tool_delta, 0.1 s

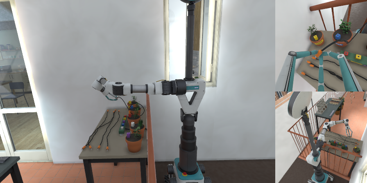R -263 535 1665, 53 69 49, -6 61 -79, 6, tips 0 -20 197, 3 2 200, -4 2 200. Base. Camera 746, -2 27 96, 100 6 0

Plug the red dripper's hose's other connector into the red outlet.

R517529495501510476540t500526490i462478475m539478475 B500500500
